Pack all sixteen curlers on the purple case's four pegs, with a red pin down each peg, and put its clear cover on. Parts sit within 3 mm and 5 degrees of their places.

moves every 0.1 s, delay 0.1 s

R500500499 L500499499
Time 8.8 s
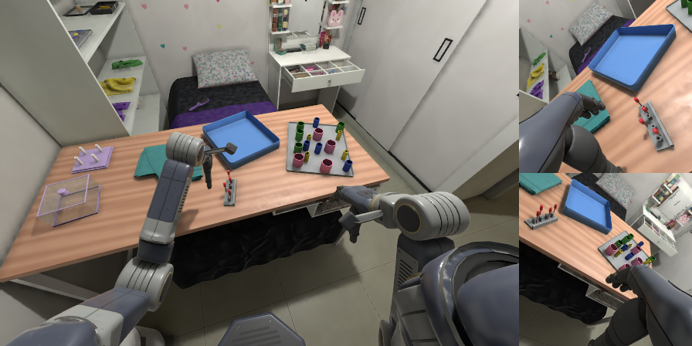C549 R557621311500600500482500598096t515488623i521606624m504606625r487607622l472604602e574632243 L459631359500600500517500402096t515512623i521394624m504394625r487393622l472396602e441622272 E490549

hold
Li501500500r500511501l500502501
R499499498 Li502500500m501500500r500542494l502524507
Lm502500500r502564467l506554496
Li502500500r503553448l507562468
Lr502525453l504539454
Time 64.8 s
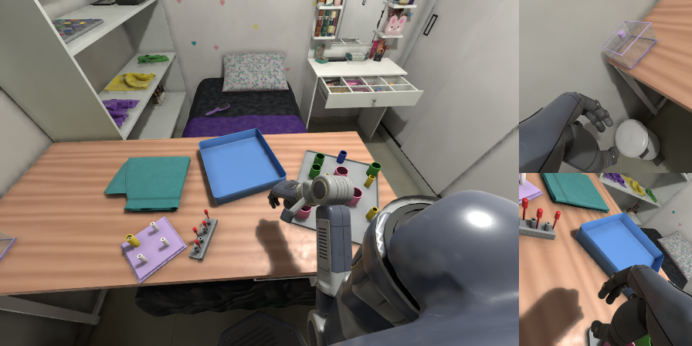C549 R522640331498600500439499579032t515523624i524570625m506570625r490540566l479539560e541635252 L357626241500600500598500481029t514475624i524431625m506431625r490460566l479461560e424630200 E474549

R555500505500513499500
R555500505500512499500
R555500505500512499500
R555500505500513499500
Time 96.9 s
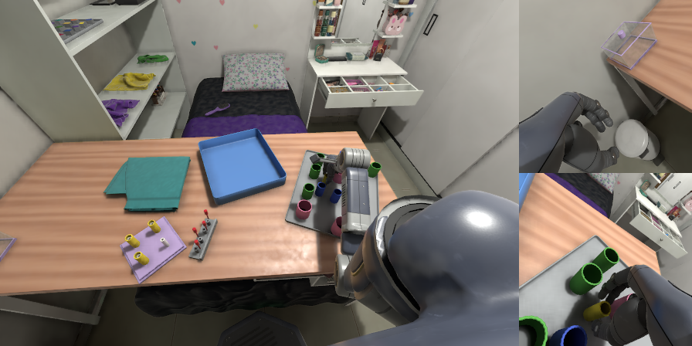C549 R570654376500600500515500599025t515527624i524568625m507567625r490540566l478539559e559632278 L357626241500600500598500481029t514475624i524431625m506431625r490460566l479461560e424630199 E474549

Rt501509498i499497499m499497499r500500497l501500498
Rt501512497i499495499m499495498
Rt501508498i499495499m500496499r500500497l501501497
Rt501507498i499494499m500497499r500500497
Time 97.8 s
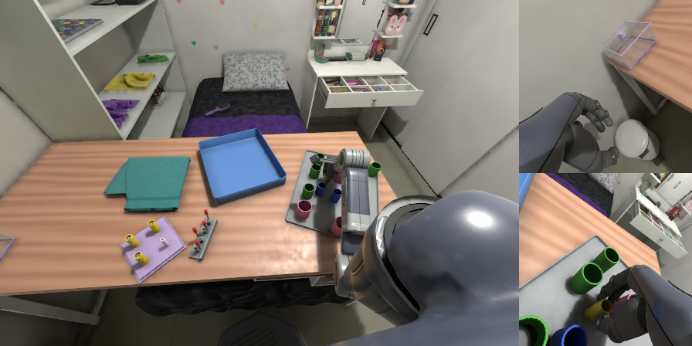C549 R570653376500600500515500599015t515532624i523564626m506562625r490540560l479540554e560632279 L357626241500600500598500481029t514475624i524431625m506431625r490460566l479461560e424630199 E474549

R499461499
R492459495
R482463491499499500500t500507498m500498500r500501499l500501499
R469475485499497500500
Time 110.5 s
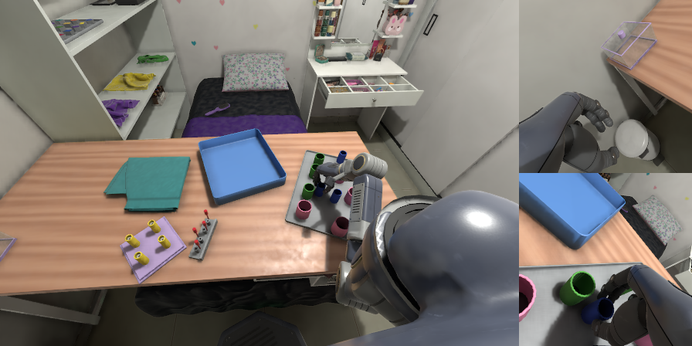C549 R562655364500600499455501589024t515526624i524566625m506565625r490540564l479539558e560633274 L357626241500600500598500481029t514475624i524431625m506431625r490460566l479461560e424630199 E474549

R501485499t501507499i500495499m500497500r500500497
R500472500r500500497l500500498
R499460499m500497499r500500497l500500498
R493456497l500500498e514492516
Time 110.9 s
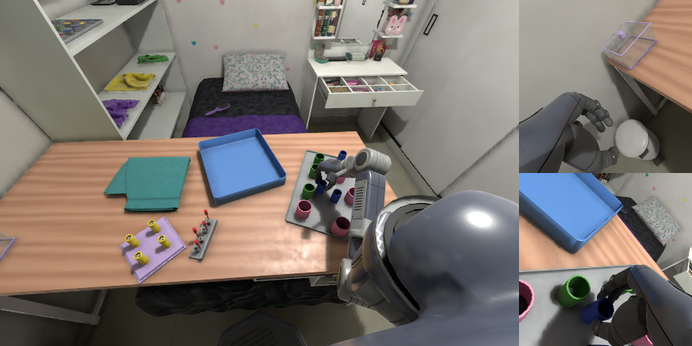C549 R562648364500600500455501589025t515525624i524566626m507564625r490540561l479539555e562632276 L357626241500600500598500481029t514475624i524431625m506431625r490460566l479461560e424630199 E474549

R485459494e511493514
R472472489500499500500t501508498r500501498l500501499e502498507
R459486485500497500500
R451495483500493501500
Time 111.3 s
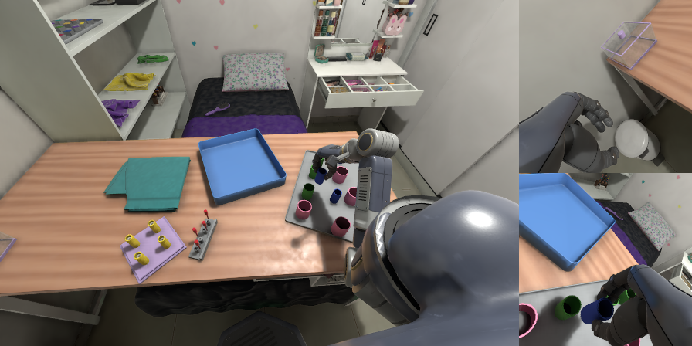C549 R555632362501600500455500589025t515525624i524566626m507564625r490540558l479540553e565630282 L357626241500600500598500481029t514475624i524431625m506431625r490460566l479461560e423630199 E474549

R449498483500490501500t501510498m500496498r500501499l500501499
R449499482500489500500t500508499m500497499
R449500482500489500500r500501499l500501499
R449500482500489501500r499502499
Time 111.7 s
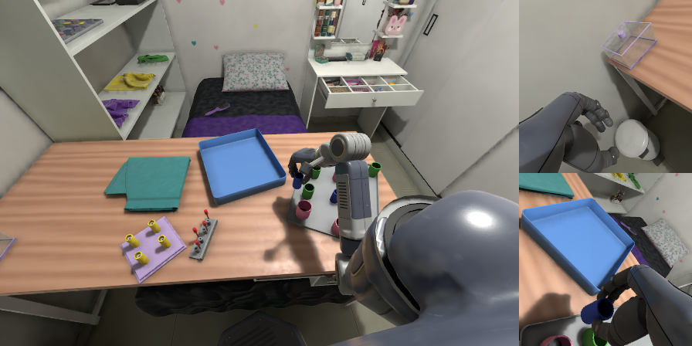C549 R533630354501600500443500582024t515525624i524566626m507564625r490541557l478541552e560631280 L357626241500600500598500481029t514475624i524431625m506431625r490460566l479461560e424630199 E474549

R449499482500489501500t501508498
R449500482500489500500
R450500482500488500500e496497510
R450499482500488501500e497496514
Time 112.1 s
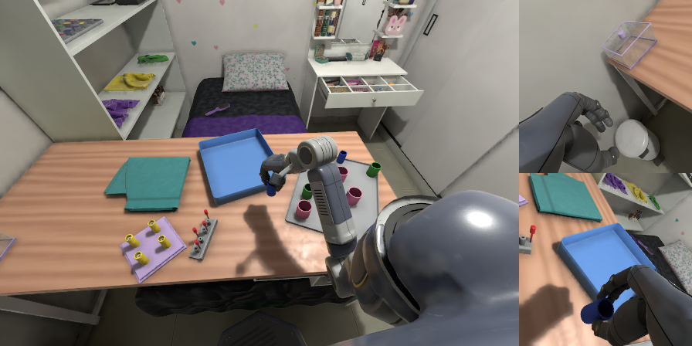C549 R510630347501600500431500572025t515525624i524566626m507564625r490543556l478542551e556632281 L357626241500600500598500481029t514475624i524431625m506431625r490460566l479461560e424630199 E474549

R450499482500489501500
R449500482500489500500
R449500483500489500500t502510498i499494498m499496498
R449499483500489501500t502509499i499495499
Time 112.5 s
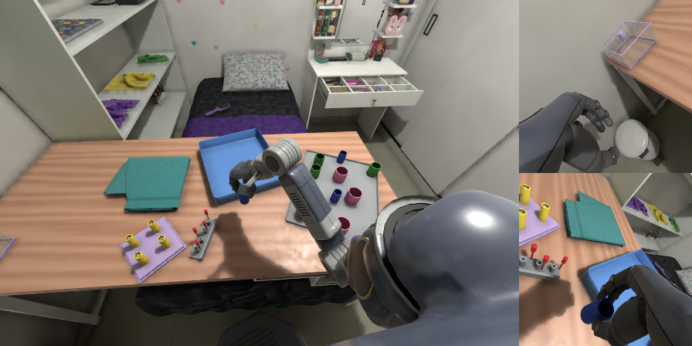C549 R487630339501600500419501559025t515525624i524566626m507564625r490543556l478542551e553630289 L357626241500600500598500481029t514475624i524431625m506431625r490460566l479461560e424630199 E474549

R450499482500489501500t501510498
R450499482500489501500t501511498i499494499m500496499
R450500482500488501500t501512497i499493498
R450500482500488501500e476485522
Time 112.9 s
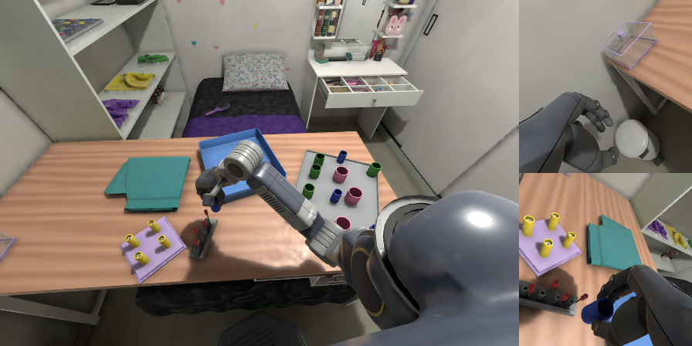C549 R465630332501600500410501544024t515526624i524566626m506564625r490543556l478542551e545625299 L357626241500600500598500481029t514475624i524431625m506431625r490460566l479461560e424630199 E474549

R450499482501489501500t501511497e473483520
R450499482500489501500e470483517
R450499482500489501500
R450499483500489501500
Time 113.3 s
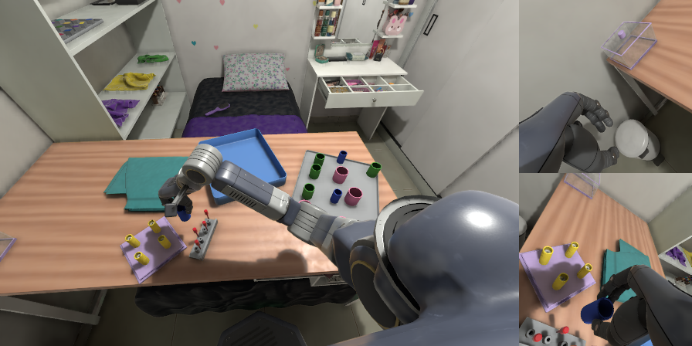C549 R442630324501600500404501528024t515526624i524566626m506564625r490543556l478542551e533618307 L357626241500600500598500481029t514475624i524431625m506431625r490460566l479461560e424630199 E474549

R450499483500489501500
R450499483500489501500
R451500484500489501500
R455504485500490502500
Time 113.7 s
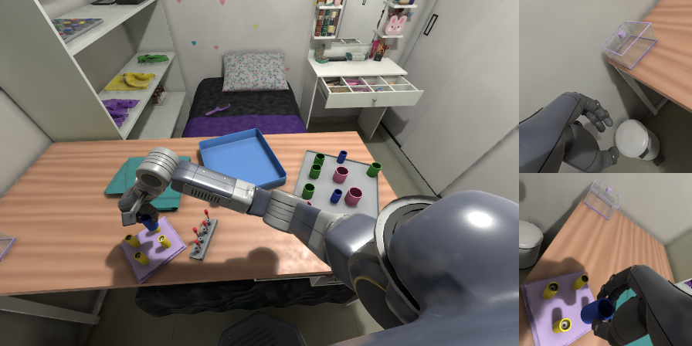C549 R420630316501600500401501511024t515526624i524566626m506564625r490543556l478542551e516609310 L357626241500600500598500481029t514475624i524431625m506431625r490460566l479461560e424630199 E474549

R462508487500491502500
R477511493501494501500
R491512498
R500508500t500510498i499494499
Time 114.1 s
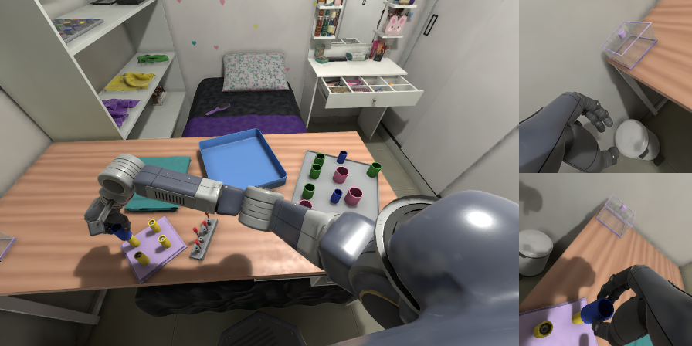C549 R403634310501600500400501498024t515526624i524566626m506564625r490543556l478542551e504602308 L358626241500600500598500481029t514475624i524431625m506431625r490460566l479461560e424630199 E474549

Rt500508499i499495499m500497499
R502499501500500501500
hold
Rt501508498
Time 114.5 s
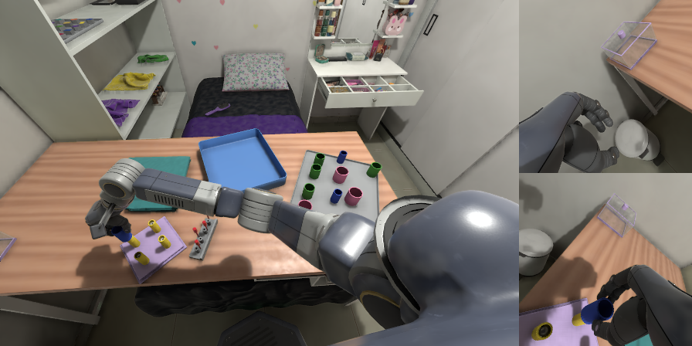C549 R402636310500600500400500498024t515525625i524566626m506564625r490543556l478542551e503603307 L358626241500600500598500481029t514475624i524431625m506431625r490460566l479461560e424630199 E474549

R501500500t501507498i499496499m500498499r500500501
R501501501l501500501
R502502502r500499501
R502502502t501508498m500497499
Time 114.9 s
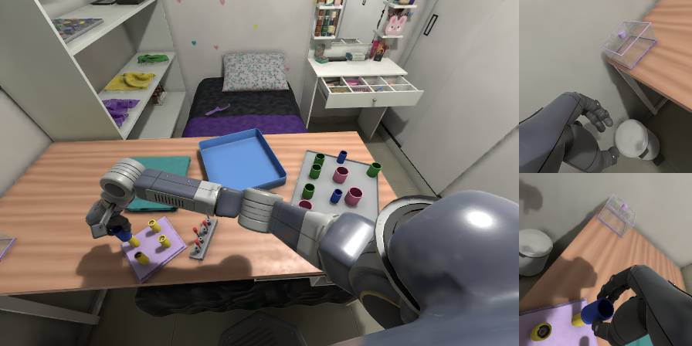C549 R402636311500600500400500498025t515525624i524566626m506564625r490543557l478542551e504603307 L358626241500600500598500481029t514475624i524431625m506431625r490460566l479461560e424630199 E474549

R501502501i499495498
R501503500r500500499
R502505499l500500499
R502506499r500501499
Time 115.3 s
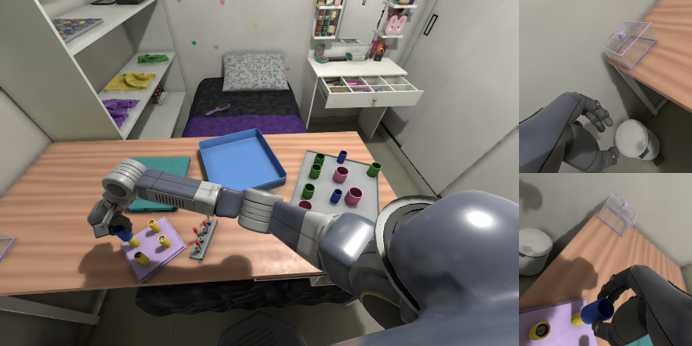C549 R402638311500600500400500498025t515525624i523566625m506564625r490542557l479541552e504603307 L358626241500600500598500481029t514475624i524431625m506431625r490460566l479461560e424630199 E474549

hold
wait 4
R502499500
hold
hold
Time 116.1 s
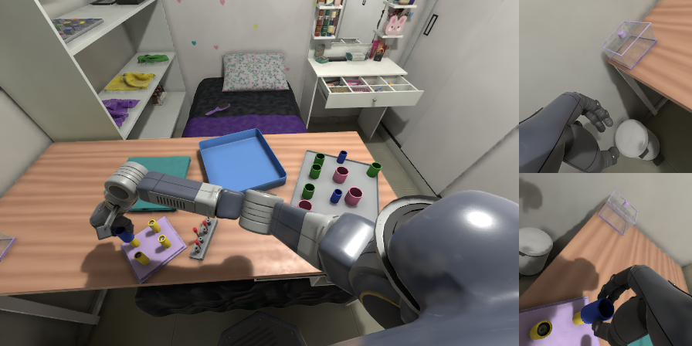C549 R402639312500600500400500498025t515525624i523566625m506564625r490543556l478541551e504604306 L358626241500600500598500481029t514475624i524431625m506431625r490460566l479461560e424630199 E474549

R502499499
hold
R502500499
R502505499
R501511499
R501520498501500500500e501503498
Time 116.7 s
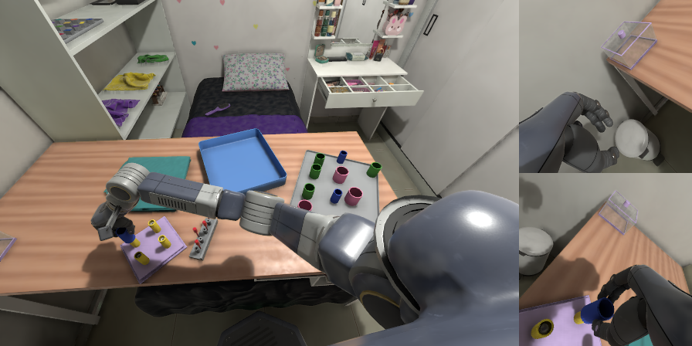C549 R403641311500600500400500498025t515525624i523566625m506564625r490543556l478541551e505605306 L358626241500600500598500481029t514475624i524431625m506431625r490460566l479461560e424630199 E474549

R501525498502500500500
R502522499
R502514499501500500500t500506499i500496499
R501507500t500502500i500499500m500499500
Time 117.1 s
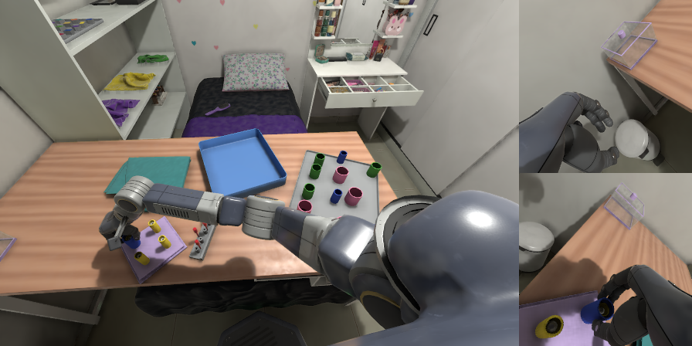C549 R403651311500600502400500498025t515525624i523566625m506564625r490543556l478541551e505607305 L358626241500600500598500481029t514475624i524431625m506431625r490460566l479461560e424630199 E474549

R501503499t500499500i500501500m500501500
Rt500498500i500502500m500502500
Rt500497500i500504500m500504500
Rt500496500i500505500m500505500
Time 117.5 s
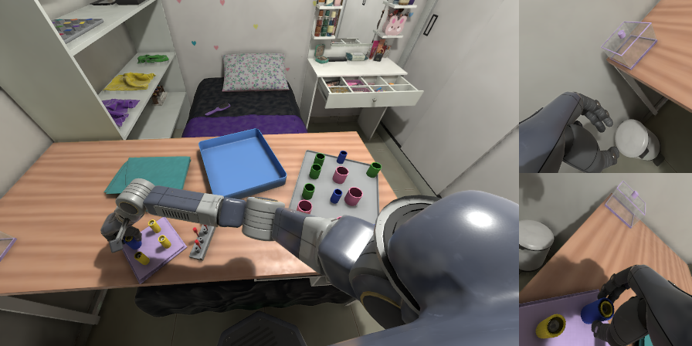C549 R402652311500600502400500498028t515523624i524567625m506566625r490543556l478541551e505607304 L358626241500600500598500481029t514475624i524431625m506431625r490460566l479461560e424630199 E474549

Rt500495500i500507500m500509500r500499502l500499501
Rr500497504l501498505
Rr500498506l500499504
R501498500r500499503l500499503
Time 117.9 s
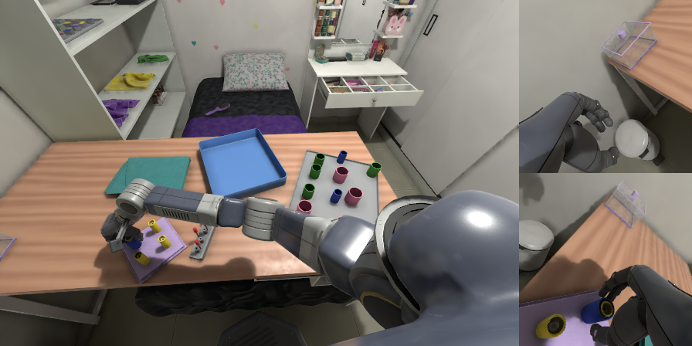C549 R402652311500600502400500498041t514519624i524574625m506574625r490541559l478540554e505607304 L358626241500600500598500481029t514475624i524431625m506431625r490460566l479461560e424630199 E474549

R501492500r500500502l500500502
R503484500r500500502
R507476501l501500502
R513472503r500500502
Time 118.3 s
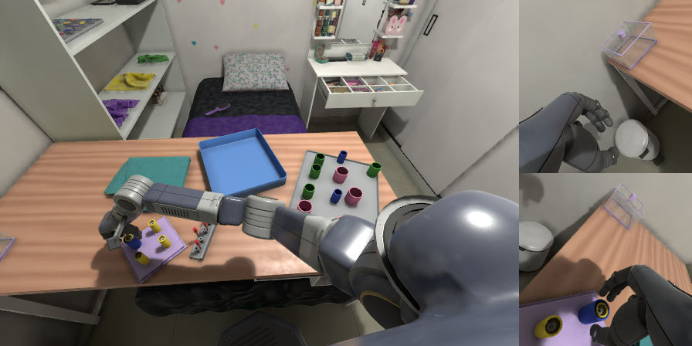C549 R403648311500600502400500498042t514518624i524575625m506575625r490540563l478540557e506607305 L358626241500600500598500481029t514475624i524431625m506431625r490460566l479461560e424630199 E474549

R527479506500502500500r500500502l500500502
R540490509500505500500r500500502l500500502
R549498512500508500500r500500502
R553499513500510500500e542522498
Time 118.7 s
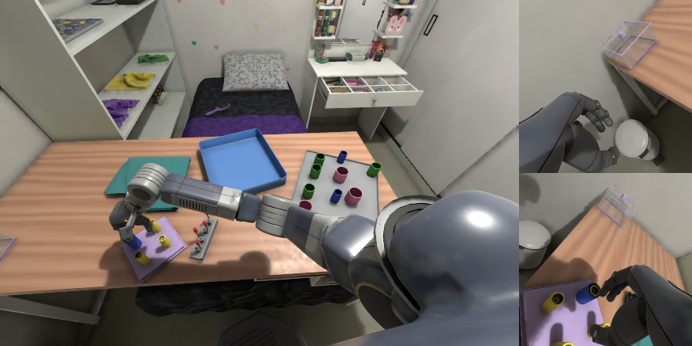C549 R416640314500600503400499503042t514518624i524575625m506575625r490540565l478539559e514610308 L358626241500600500598500481029t514475624i524431625m506431625r490460566l479461560e424630199 E474549

R555500513499511499500
R555501513499511499500
R554501513500511500500
R554500513500511500500
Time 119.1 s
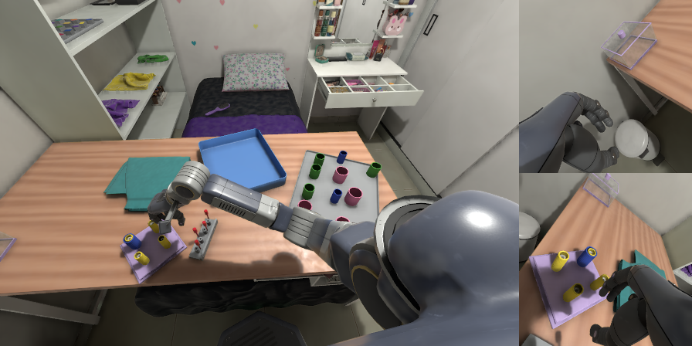C549 R439640320499600502402499519042t514518624i524575625m506575625r490540566l478539559e532620304 L357626241500600500598500481029t514475624i524431625m506431625r490460566l479461560e424630199 E474549

R555500513500511499500
R555501513500511499500
R554501513499511499500
R554500513499511499500e519511470
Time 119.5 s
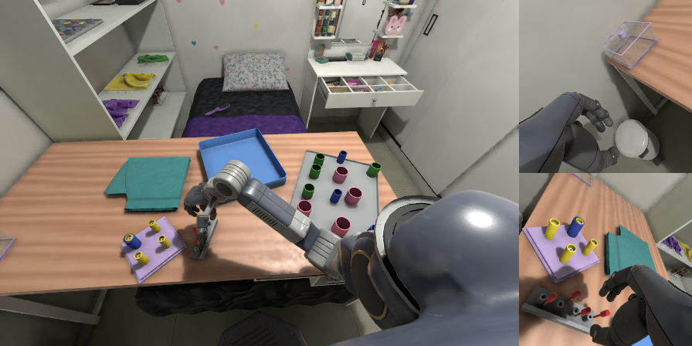C549 R462640326499600502407499536042t514518624i524575625m506575625r490540566l478539559e545629292 L357626241500600500598500481029t514475624i524431625m506431625r490460566l479461560e424630199 E474549

R555500513500511499500e515510468
R555501513500511499500
R554501513500511499500
R554501513499511500500
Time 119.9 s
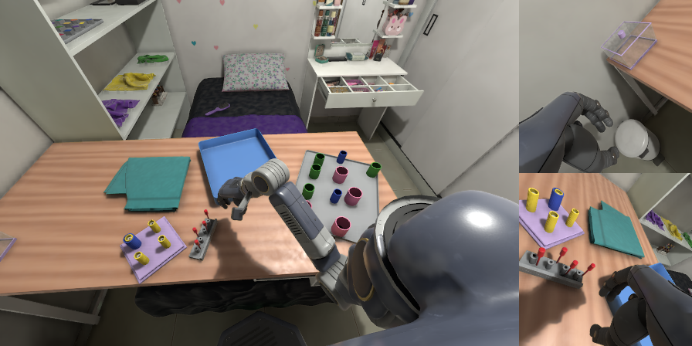C549 R485640332500600502414499551042t514518624i524575625m506575625r490540566l478539559e552634277 L357626241500600500598500481029t514475624i524431625m506431625r490460566l479461560e424630199 E474549

R554500514499511500500
R554500514500511499500
R554500513500511499500
R554500513500511500500
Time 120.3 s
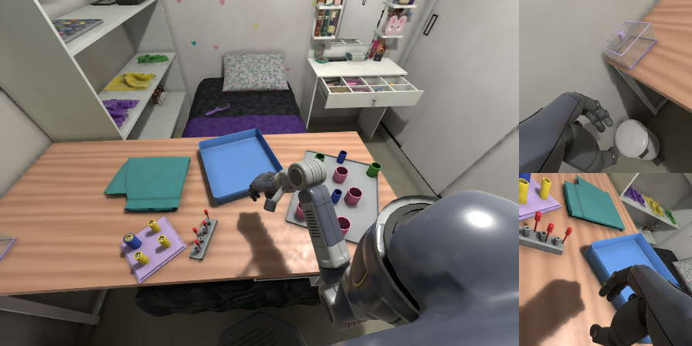C549 R508640339500600501424499565042t514518624i524575625m506575625r490540566l478539559e551635267 L357626241500600500598500481029t514475624i524431625m506431625r490460566l479461560e424630199 E474549

R553500513500511500500
R553500513499511500500
R554500513499512499500
R554500513500512499500
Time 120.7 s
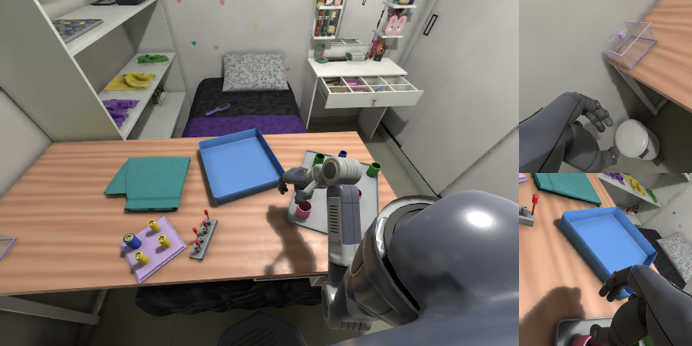C549 R531640345500600501436499577042t514518624i524575625m506575625r490540566l478539559e551635265 L357626241500600500598500481029t514475624i524431625m506431625r490460566l479461560e424630199 E474549

R553500513500511500500e513498509
R553499513500511500500
R554499513500511500500
R552501513500511500500
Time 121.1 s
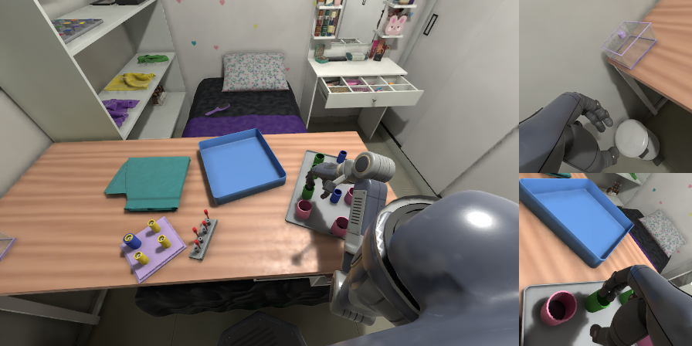C549 R555640351500600500450500587042t514518624i524575625m506575625r490540566l478539559e555635269 L357626241500600500598500481029t514475624i524431625m506431625r490460566l479461560e423630199 E474549

R548504512500510500500
R540507510500508499500
R525510506500505499500
R511511502501503500500
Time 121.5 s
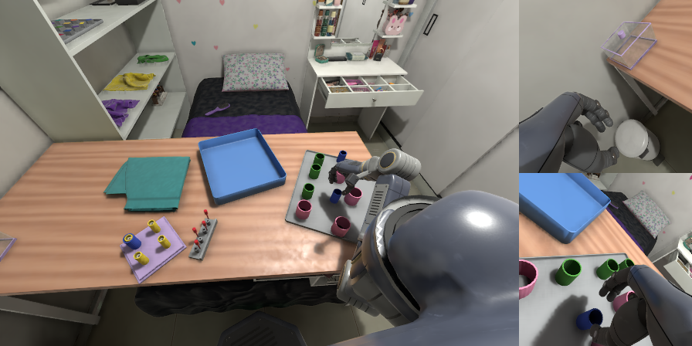C549 R574643356500600500462500593042t514518624i524575625m506575625r490540566l478539559e561633274 L357626241500600500598500481029t514475624i524431625m506431625r490460566l479461560e423630199 E474549

R504507499
R501502499500500499500
hold
R499499499500500500500
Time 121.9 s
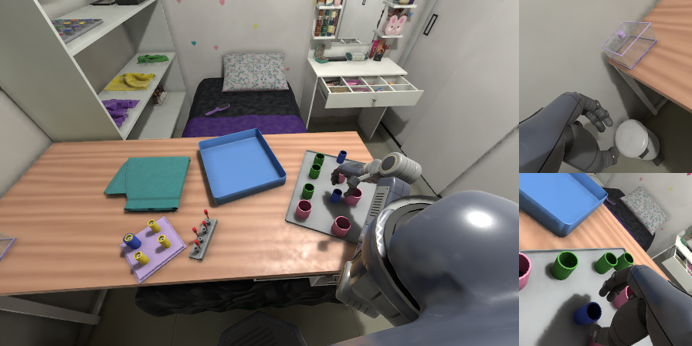C549 R575645356500600500464500593042t514518624i524575625m506575625r490540566l478539559e561633273 L357626241500600500598500481029t514475624i524431625m506431625r490460566l479461560e423630199 E474549

R500500499
R500503499
R499508500
R499514500
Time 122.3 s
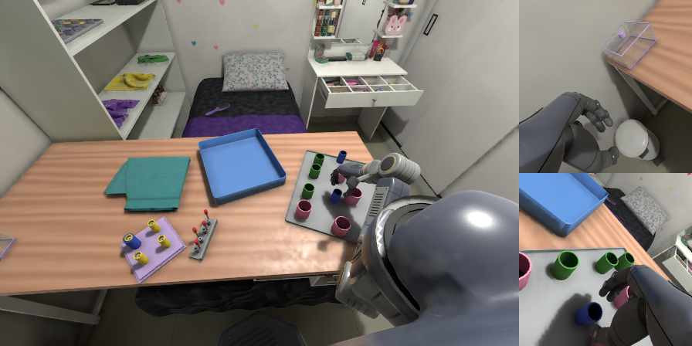C549 R575646356500600500464500593042t514518624i524575625m506575625r490540566l478539559e560633273 L357626241500600500598500481029t514475624i524431625m506431625r490460566l479461560e423630199 E474549

R500518500
R500515499
R500510499t501505500i500495500m500495500
R501505499t501509500i500492500m500492500
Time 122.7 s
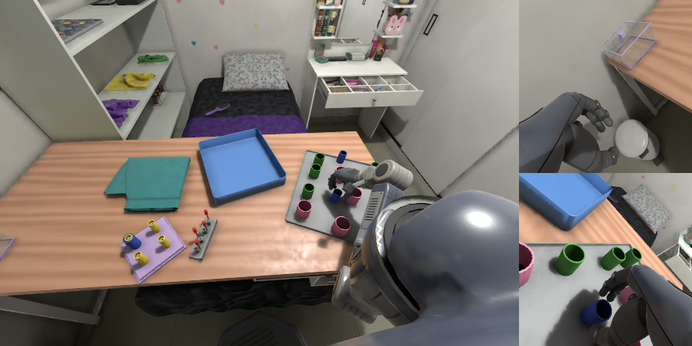C549 R575653356500600500464500593042t514518624i524575625m506575625r490540566l478539559e558634271 L357626241500600500598500481029t514475624i524431625m506431625r490460566l479461560e423630199 E474549

R501502499t501505500i500498500m500498500r500500499
Rt500502500i500497500m500498500r500499500
R500500499t500503500i500495500m500495500
Ri500495500m500495500r500500501
